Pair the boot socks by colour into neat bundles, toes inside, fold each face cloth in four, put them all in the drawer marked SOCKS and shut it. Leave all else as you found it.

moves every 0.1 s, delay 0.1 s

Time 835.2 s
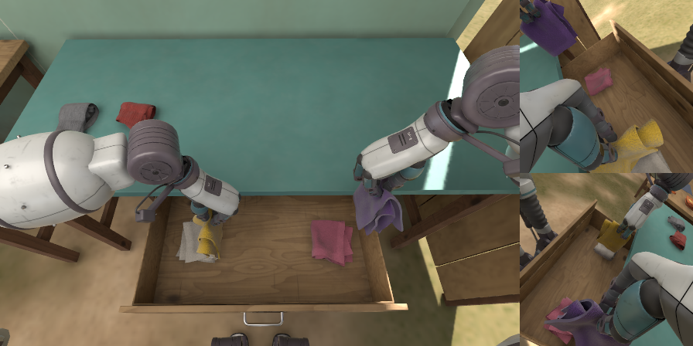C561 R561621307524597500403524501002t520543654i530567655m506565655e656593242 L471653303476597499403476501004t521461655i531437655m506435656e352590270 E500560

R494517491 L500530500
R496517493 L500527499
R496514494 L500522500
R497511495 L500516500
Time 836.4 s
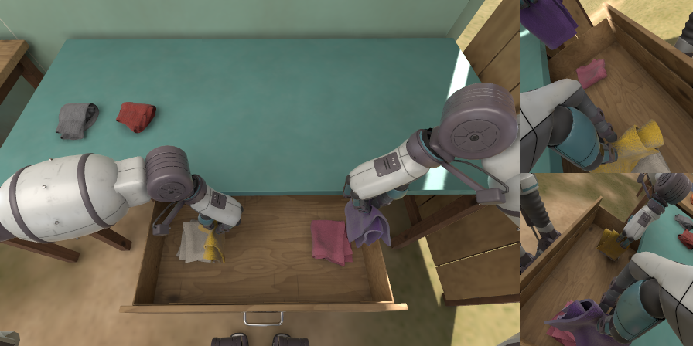C561 R559630303523597499403523501002t520543654i530567655m506565655e656595238 L471668303476597500403476501004t521461655i531437655m506435656e354595268 E500560

hold
hold
hold
hold
hold
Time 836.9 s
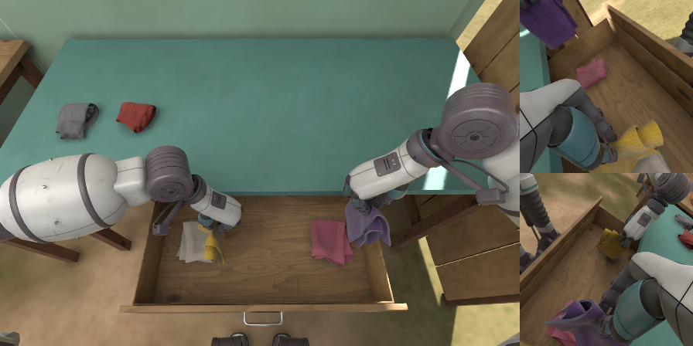C561 R559630303523597499403523501002t520543654i530567655m506565655e656595238 L471668303476597500403476501004t521461655i531437655m506435656e354595268 E500560

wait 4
L500503500
L501508499
L502513499
L503516500501499500500
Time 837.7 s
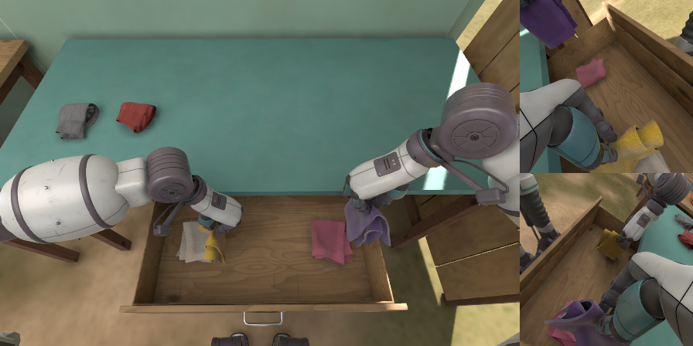C561 R559630303523597499403523501002t520543654i530567655m506565655e656595238 L471670303476597500403476501004t521461655i531437655m506435656e355597267 E500560

L504516500
L506515499
L508514500
L510513501
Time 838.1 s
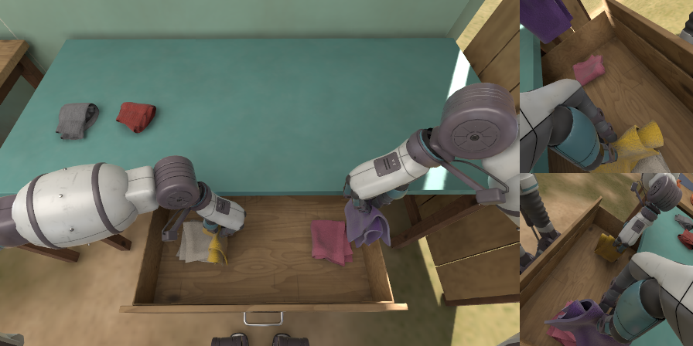C561 R559630303524597499403524501002t520543654i530567655m506565655e656595238 L473677303476597500403476500004t521461655i531437655m506435656e357601267 E500560

L513512500
L514512499
L515512499
L515512500
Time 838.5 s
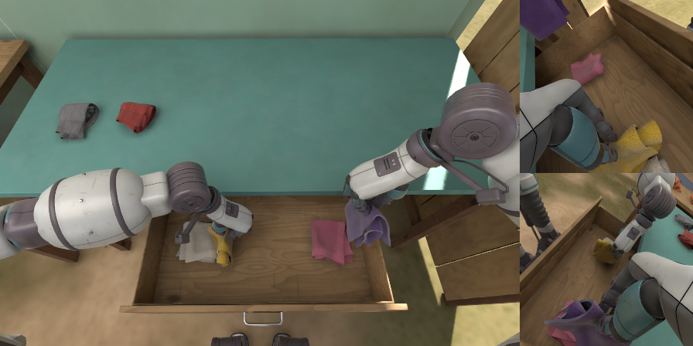C561 R558630303524597499403524501002t520543654i530567655m506565655e655595238 L478681303476597500403476500004t521461655i531437655m506435656e361605268 E500560

L515512500e512510507
L515512500
L515511500
L513512499
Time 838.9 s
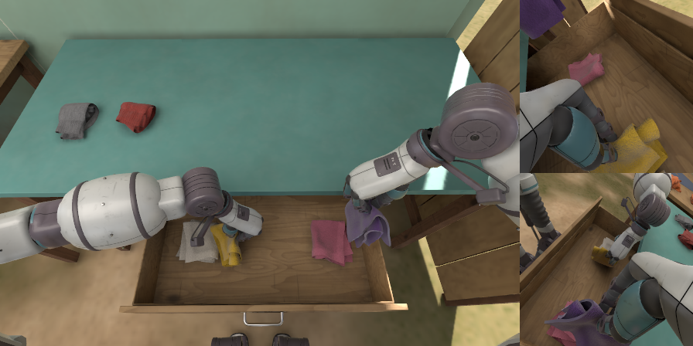C561 R558630303524597499403524501002t520543654i530567655m506565655e656595238 L485687303476597500403476500004t521461655i531437655m506435656e368611271 E500560

L512513500
L513513500
L513513500
L513513500
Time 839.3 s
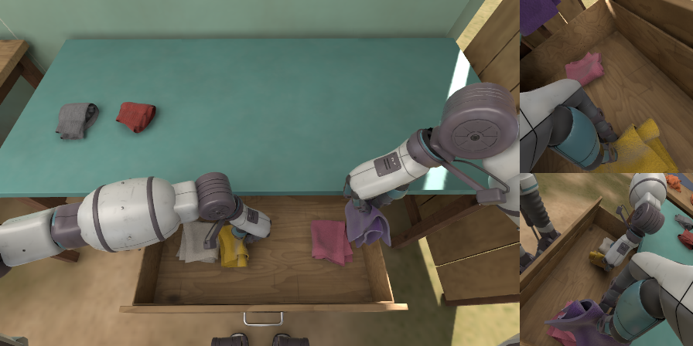C561 R559630303524597499403524501002t520543654i530567655m506565655e656595238 L491693303476597500403476500004t521461655i531437655m506435656e373615272 E500560

L512513500
L512512499
L512513500
L512513500
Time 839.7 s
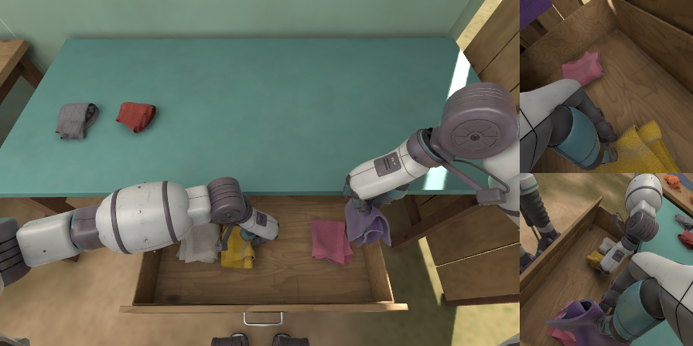C561 R558630303524597499403524501002t520543654i530567655m506565655e656595238 L496698303476597500403476500004t521461655i531437655m506435656e378619273 E500560

L511512500
L509509500
L507507500
L504505500
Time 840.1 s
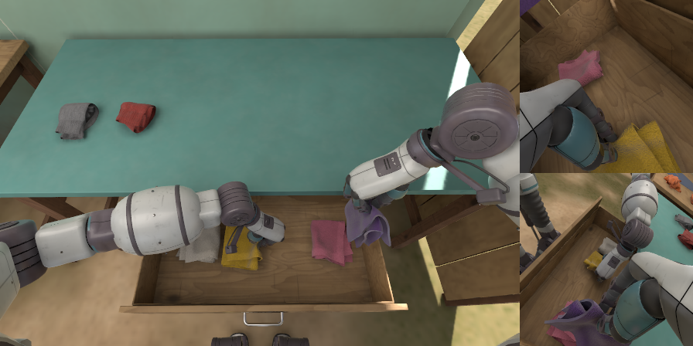C561 R558630303524597499403524501002t520543654i530567655m506565655e655595238 L500703303476597500403476500004t521461655i531437655m506435656e382622273 E500560

hold
hold
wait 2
L502500500t502476492i498511495m500506496
L503500500t501491496i499493501m500493498
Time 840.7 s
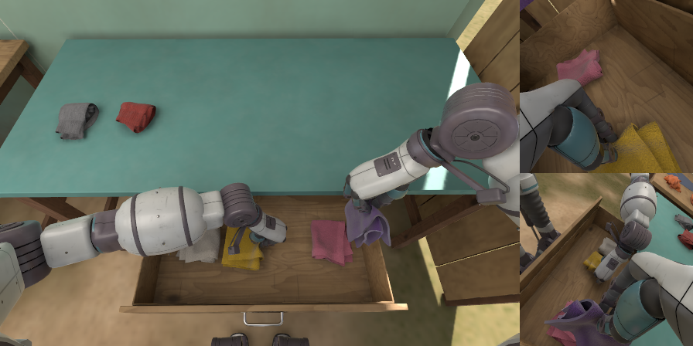C561 R559630303523597499403523501002t520543654i530567655m506565655e656595238 L501704303476597500403476500004t521461655i531437655m506435656e383623273 E500560

L504500500t501507499i499477502m500484500
L503500500t501513499i499475501m501481500
L503500500t501517500i499476497m501483500
L503500500t500510499i500488497m500489499
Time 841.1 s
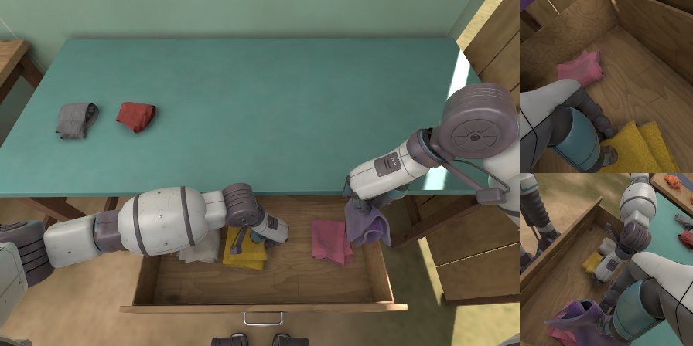C561 R558630303523597499403523501002t520543654i530567655m506565655e656595238 L502704303476597500403476500031t521469654i530417656m506418655e384623274 E500560

L504500500t500503500i500496499m500494500
L503500500500501500500t500499500
L503500500
L503500500
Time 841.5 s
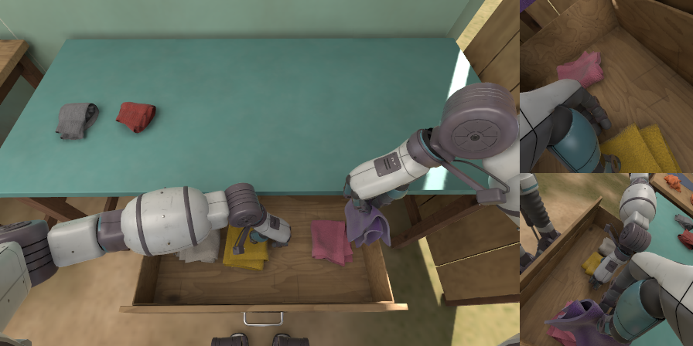C561 R559630303523597499403524501002t520543654i530567655m506565655e656595238 L504704303476597500403476500044t521475653i530410654m506410654e385624274 E500560

L503500500
L504500500
L504500500500500499500
L503500500
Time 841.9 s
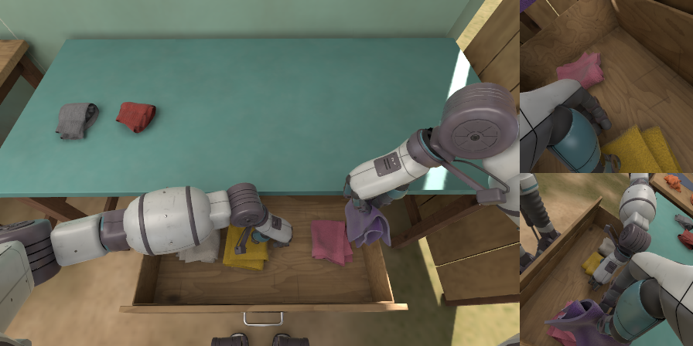C561 R559630303524597499403524501002t520543654i530567655m506565655e656595238 L505704303476597500403476501043t522474653i530410655m506410655e387625275 E500560

L502500500
hold
hold
hold
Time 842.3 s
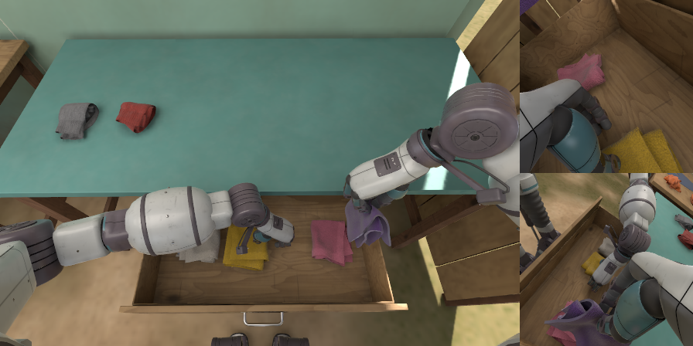C561 R558630303523597499403523501002t520543654i530567655m506565655e656595238 L506704303477597500403477501043t522474653i530410655m506410655e387625275 E500560

L499496500
L499492500
L500487500
L500484500
L500482500
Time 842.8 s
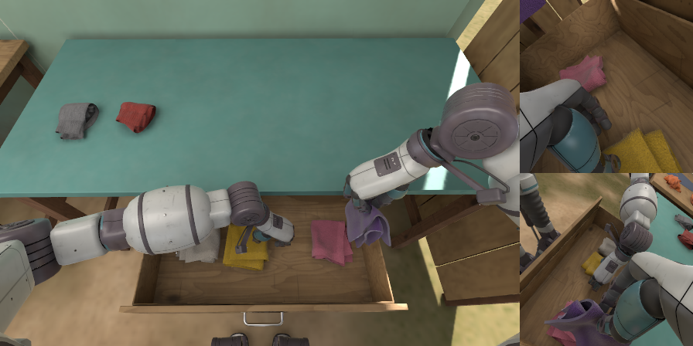C561 R559630303523597499403523501002t520543654i530567655m506565655e656595238 L506700302477597501403477501043t522474653i530410655m506410655e386623275 E500560

L500482500
L500482499500500501500
L499482500e498493507
L500482500e498493507
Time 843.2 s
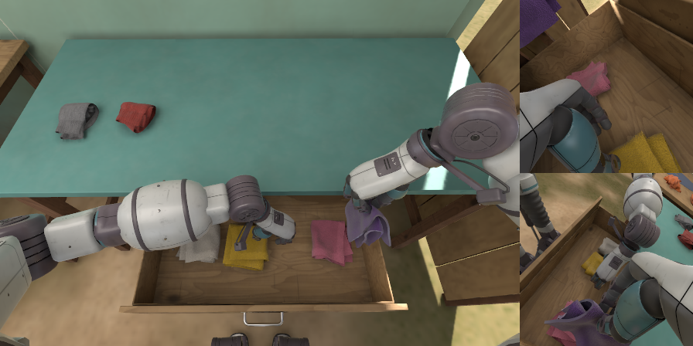C561 R559630303523597499403523501002t520543654i530567655m506565655e656595238 L506692302476597501403476501043t522474653i530410655m506410655e385621277 E500560

L500482500
L500484499499500500500
L499486500
L500491500
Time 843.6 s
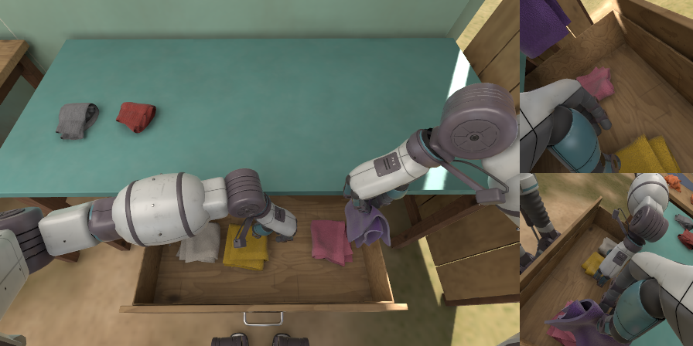C561 R559630303523597499403523501002t520543654i530567655m506565655e655595238 L506686302476597501403476501043t522474653i530410655m506410655e384620279 E500560

L500494500
L500497500
L500499500
hold
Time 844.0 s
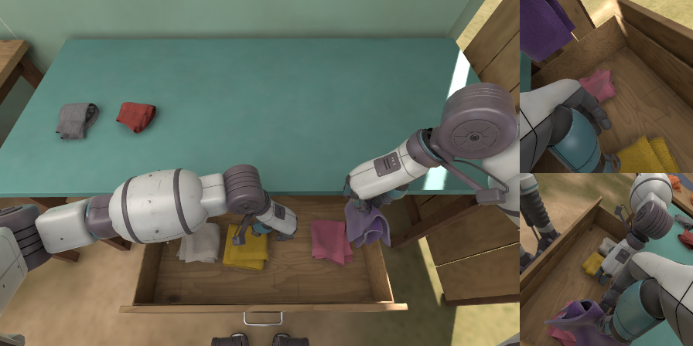C561 R558630303523597499403523501002t520543654i530567655m506565655e655595238 L506683302476597500403476501043t522474653i530410655m506410655e384619280 E500560

hold
L499493499t500502500i500499500m500499500
L497484499t500505500i500495500m500495500
R499500500 L493474499t500508500i500492500m500492500
L490468498t500510500i500489500m500490500
